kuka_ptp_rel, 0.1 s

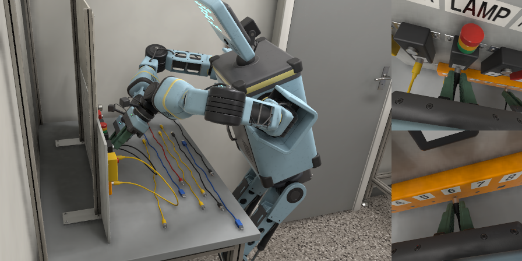R joints 120 19 -112 99 -128 63 -91, 594 -44 93, 63 7 -77, 11 -99 0, 12. L joints 142 37 -116 114 -114 68 -91, 571 174 222, 65 6 -76, 11 -99 1, 13. Torso joints 441. Base. Camera 623 1333 848, -24 -87 -44, -97 23 7

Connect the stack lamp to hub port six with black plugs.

R: PTP_REL {A1 0.00, A2 -0.04, A3 0.03, A4 -0.23, A5 0.08, A6 -0.10, A7 -0.18}
R: GRIP(0.4)
L: PTP_REL {A1 -0.03, A2 -0.07, A3 0.03, A4 -0.22, A5 0.05, A6 -0.04, A7 -0.16}
L: GRIP(0.0)
